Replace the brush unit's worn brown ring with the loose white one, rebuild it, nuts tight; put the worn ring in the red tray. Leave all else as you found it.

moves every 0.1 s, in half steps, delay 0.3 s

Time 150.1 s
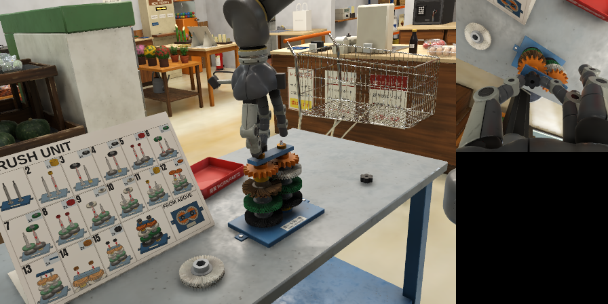C521 R511571463501600500527500596026t500475676i530598675m500524678r470596676e590461421

R500498503500398500500
R499498502500400500500e501500508
R499498502500402500500
R499498502500400500500
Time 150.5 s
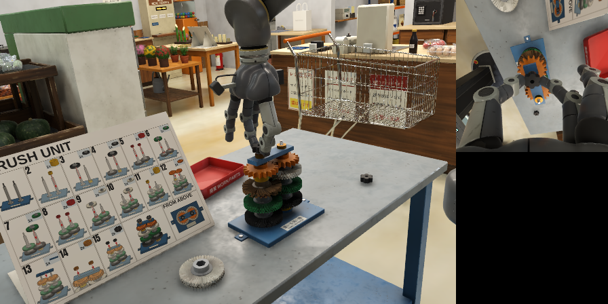C521 R512571463500600500450500587026t500475676i530596676m500524678r470595676e592460425

R499498502500400500500
R499498502500402500500
R499498502500402500500
R499498502500400500500
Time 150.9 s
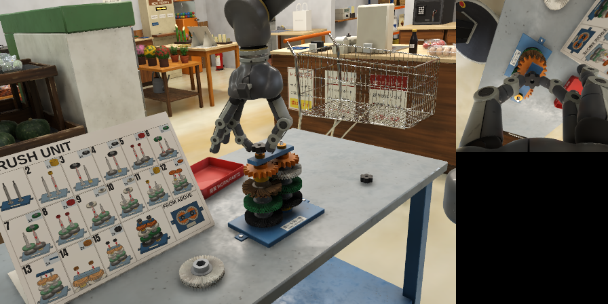C521 R512571464500600500404500528026t500475676i530595677m500524678r470595676e593460427

R499498502500400500500
R499498502500402500500
R499498502500402500500
R500498500500404500500
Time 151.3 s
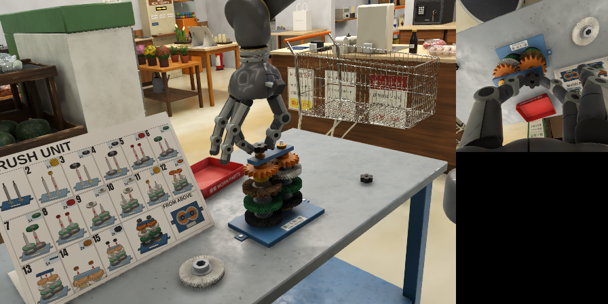C521 R512571464500600500407500462026t500475676i530595677m500524678r470595676e595460431

R500498500500436500500
R500498500500476500500
hold
hold
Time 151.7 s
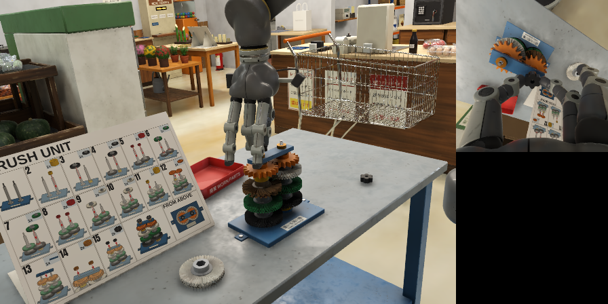C521 R512571464500600500464500407026t500475676i530595677m500524678r470595676e596460434

hold
hold
R500496500
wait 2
Rt500509497m500487496
Rt500502500m500498500
Rt500499500m500501500
Rt500497500m500502500
Rt500496499m500503499
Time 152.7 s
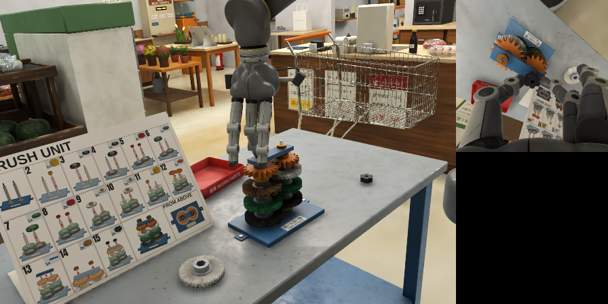C521 R512571464500600500468500405026t500475676i530595677m500525678r470595676e596460435

Rt500494499i500505497m500504499r500505498
Rt500495500i500517491m500504500r500517491
Ri500523486m500502500r500520489
R500500500500516500500i500521486r500519488
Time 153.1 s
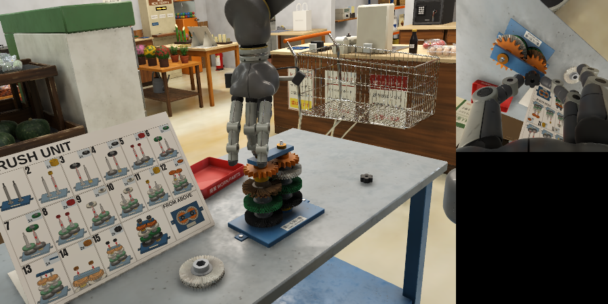C521 R511570464500600500468500405033t500472676i530595677m500528678r470595676e597460434

R500500500500556500500i500513489r500514489
R500500500500590500500i500508493r500510492
R501500498500602500500i500505496
R501500498500602500500r500503497
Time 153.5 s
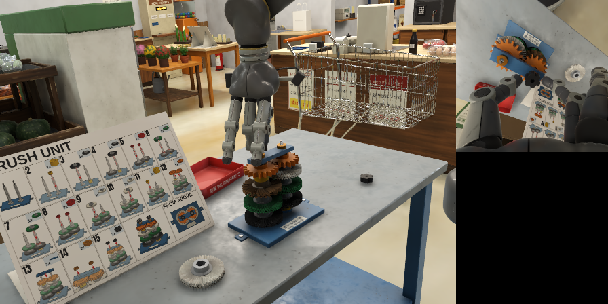C521 R511570464500600500463500407039t500468676i530616665m500530678r470614666e596460434

R500500500500602500500i500501499
R500498500500602500500r500501499e491500480
R500500500500602500500r500503497
R501500498500602500500i500504496r500503497
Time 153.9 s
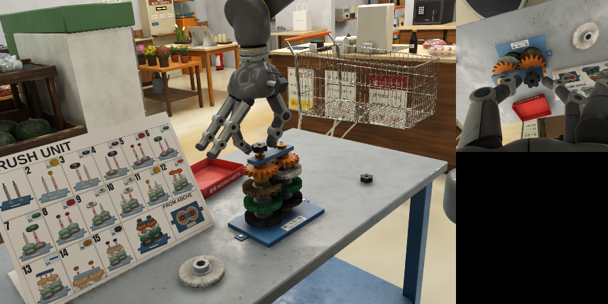C521 R511570464500600500410500456039t500468676i530625657m500530678r470624657e595460431

R502500501500602500500i500505496r500504496
R502500501500602500500
R500500500500602500500r500505496
R500500500500602500500i500501499r500505496
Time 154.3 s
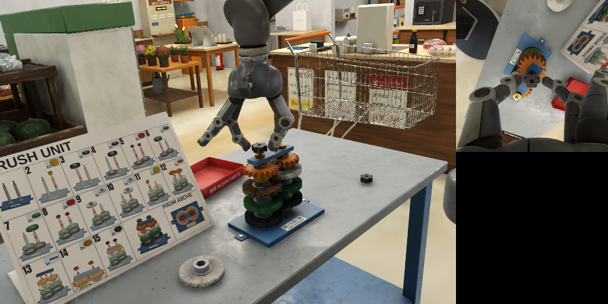C521 R512570464500600500409500542039t500468676i530621660m500530678r470620661e594460428

R500500500502600501500
R501500498502602501500r500501499
R501498498500602500500r500501499
R500498500499602502500
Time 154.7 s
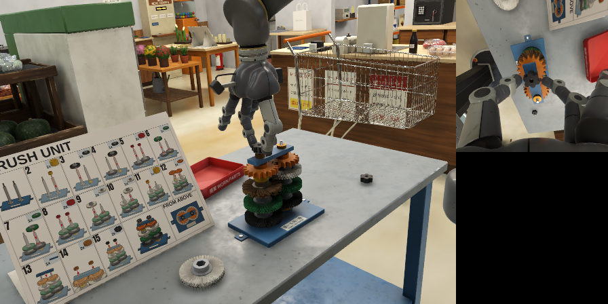C521 R512570464501600500457500590039t500468676i530625657m500530678r470624658e592460425

R499500502500602500500
R500500500500602500500
R498500499500602500500e489502476
R500500500500602500500
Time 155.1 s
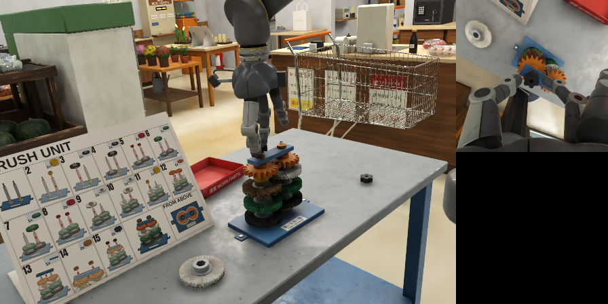C521 R512570464500600500542500591039t500468676i530625657m500530678r470623658e591460422

R500500500501602498500
R500500500501602498500
R500500500502602501500
R502500501502602501500
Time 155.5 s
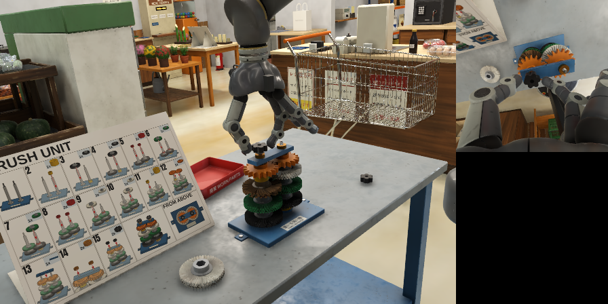C521 R511570464500600500594500533039t500468676i530625657m500530678r470623658e589461417

R503500500500604500500
R500500500500598500500
R500500500500560500500
R500500500500520500500
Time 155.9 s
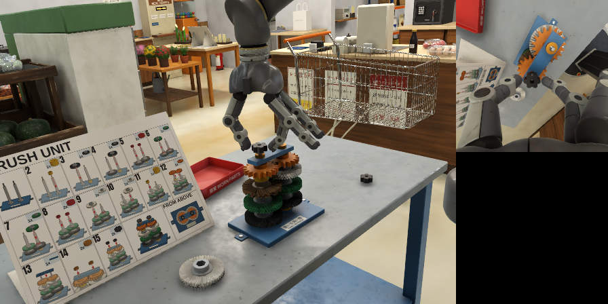C521 R512570464500600500594500466039t500468676i530625657m500530678r470623658e587462413

hold
hold
hold
hold
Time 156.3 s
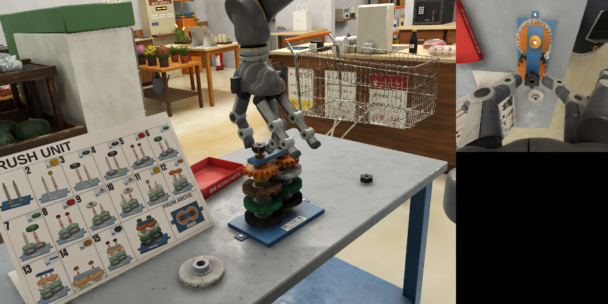C521 R512570464500600500567500426039t500468676i530625657m500530678r470623658e585463410

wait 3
Rt500505500m500493501
Rm500490501
Rt500505500m500496500
Rt500505500m500500499
Rt500503499i500499501m500493498r500501499
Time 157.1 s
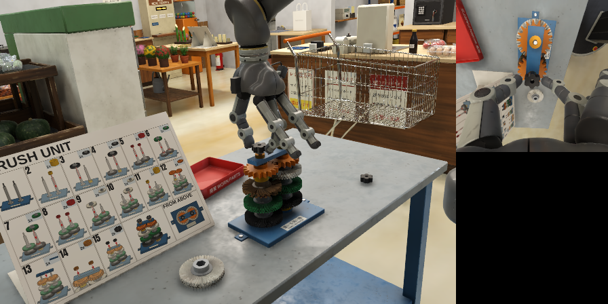C521 R512570464500600500568500427035t500469676i530625657m500528678r470623658e585463410

Rt500508497i500496504m500484495r500498501
Rt500512496i500493506m500475492r500494505
Rt500514495i500492507m500475491r500492506
Ri500490508r500493505
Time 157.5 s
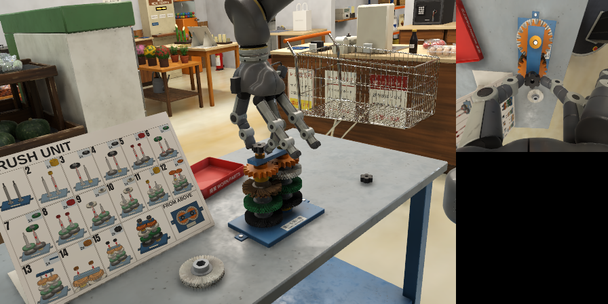C521 R511570464500600500568500427030t500473676i530625657m500526678r470623659e585463410

R499500502i500492506r500495503
R499500502500476500500r500499501
R499500502500432500500i500496503r500501499
R500500500500402500500
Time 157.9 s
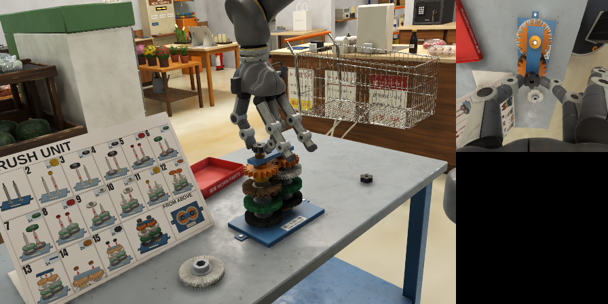C521 R512571464500600500568500427028t500473676i530614666m500524678r470609670e585463410

R500500500500394500500
R500500500500396500500
R500500500500398500500
R500500500500398500500
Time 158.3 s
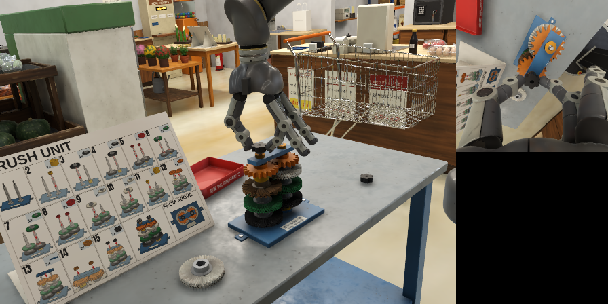C521 R512571464500600500596500472028t500473675i530609669m500524678r470604673e586462413

R502500501499398502500
R502500501499396502500i500499501r500505497
R502500501500398500500
R500498500500398500500
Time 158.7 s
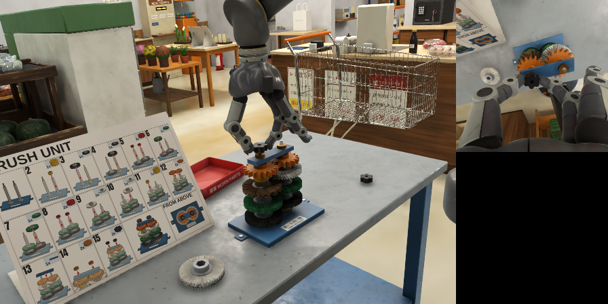C521 R511571464500600500587500549028t500473675i530609670m500524678r470603674e589461417

R500498500500398500500
R502500501500398500500
R502500501500398500500
R502500501498398499500
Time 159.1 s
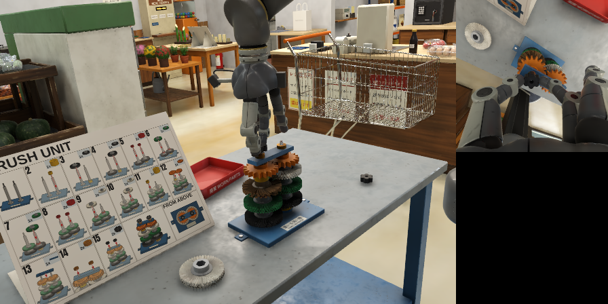C521 R511570464500600500526500596028t500473676i530608670m500524678r470607671e591460422

R502500501498398499500
R502500501500398500500e504500508
R502498501500398500500
R503498503500396500500
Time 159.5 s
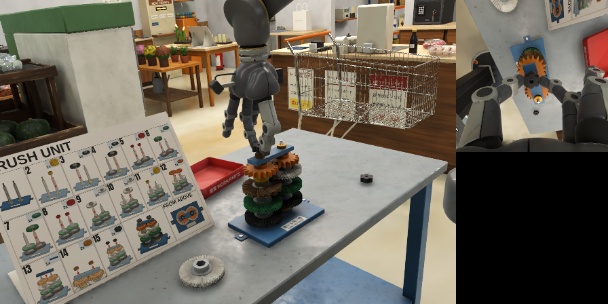C521 R511570464500600500459500591028t500473676i530608670m500524678r470608671e592460425

R503500503500398500500
R503500503500398500500
R502498504501398498500
R502498504501398498500
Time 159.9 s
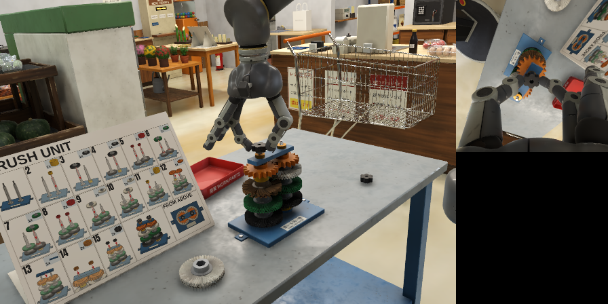C521 R511570463500600500403500525028t500473676i530608670m500524678r470608671e594460428

R502500504500398500500
R502500504498398499500
R500498503500398500500
R500500503500410500500
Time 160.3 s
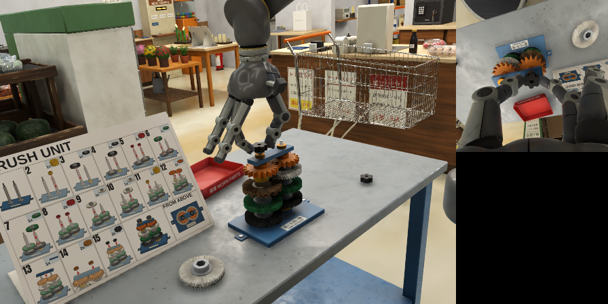C521 R511570463500600500414500449028t500473676i530608670m500524678r470608671e595460431

R500500503500450500500
hold
hold
Rt500513496m500479493
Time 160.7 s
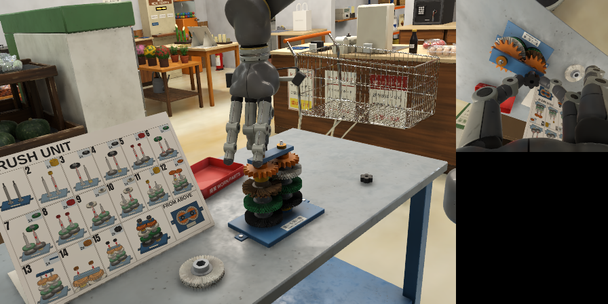C521 R512570463500600500462500407028t500473675i530608670m500524678r470608671e597460434

Rt500506498m500490497
Rt500499500m500501500
Rt500498500m500501500
Rt500497500m500502500
Rt500496500m500503500
Rt500496500
Rt500498500m500502499
Ri500505496m500502499r500506496
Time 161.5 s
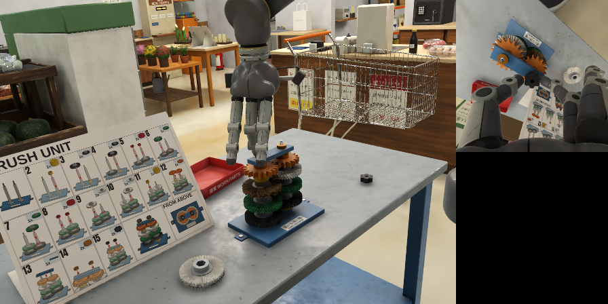C521 R512570464500600500468500405032t500471676i530608670m500527679r470608671e597460435

Ri500509493r500507495
Ri500510493m500501500
R500498500500530500500t500499500i500512491r500511491
R500498500500572500500i500509493
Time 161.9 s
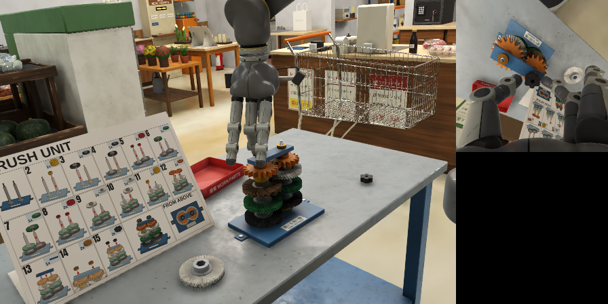C521 R511570464500600500468500405038t500468676i530608670m500530678r470608670e596460435

R500500500500594500500i500506495r500509493
R500500500500598500500r500509492
R500500500500598500500r500505496
R502500501500598500500i500501499r500504497
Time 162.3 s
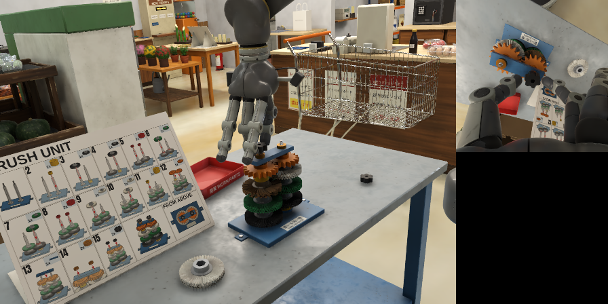C521 R511570464500600500452500412040t500468676i530620661m500531678r470615665e596460434

R501500498500598500500e491500480
R501500498500600500500
R501500498500598500500
R502500501500598500500i500502498
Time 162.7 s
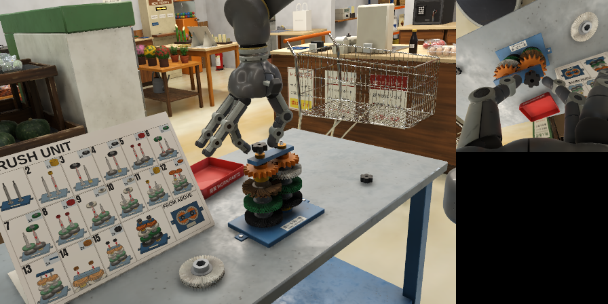C521 R511570464500600500403500478040t500467676i530624658m500531678r470624658e595460431

R500500500500600500500
R498500499500598500500
R500500500500598500500
R500500500500598500500
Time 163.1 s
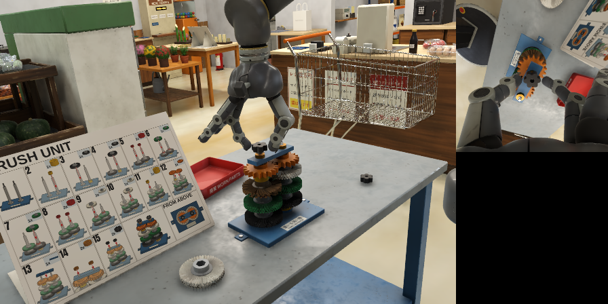C521 R512570464500600500414500552040t500467676i530623658m500531678r470624658e593460427

R500500500500600500500
R500500500500602500500
R500498500502602501500
R500498500502604501500
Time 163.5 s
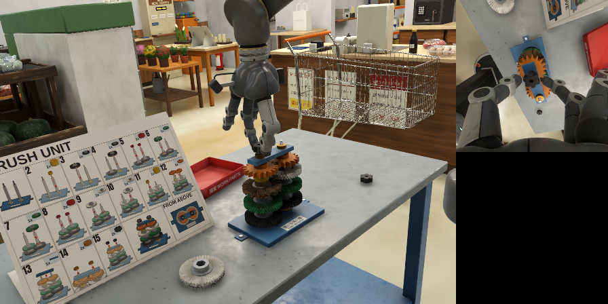C521 R512570464500600500474500596040t500467676i530623659m500531678r470624658e592460424

R501500498500604500500
R500502500500602500500
R500500500500602500500e488504477
R500498500500602500500
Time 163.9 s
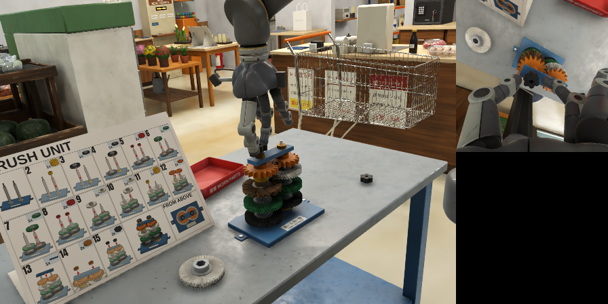C521 R511570464500600500541500591040t500467676i530623659m500531678r470624658e591460421

R500500500500602500500
R500500500500604500500
R500500500500604500500
R500500500501604498500
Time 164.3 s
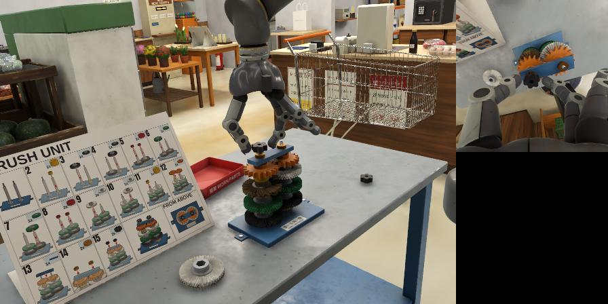C521 R512570464500600500594500534040t500467676i530623659m500531678r470624658e588461416

R502500501501604498500
R500500500500570500500
R500500500500526500500
R502500501
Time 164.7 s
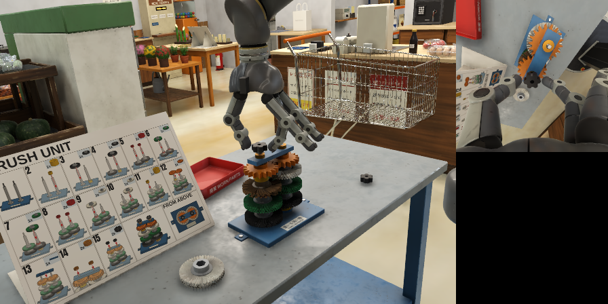C521 R512570464500600500585500447040t500467676i530623659m500531678r470624658e586462412

hold
Rt500502500i500502498m500498500
R500500500500500500500t500510500m500490500
Rt500503499m500496499r500500499
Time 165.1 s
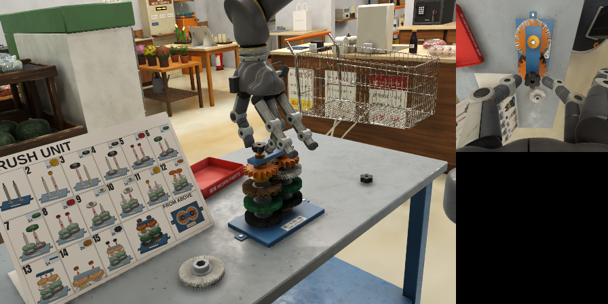C521 R511570464500600500564500423040t500467676i530623659m500531678r470624658e585463410

Rt500501500m500499500r500501499
Rt500504500m500501500
Rt500505499i500502498m500492498r500502498
Rt500510497i500498501m500483495r500498501
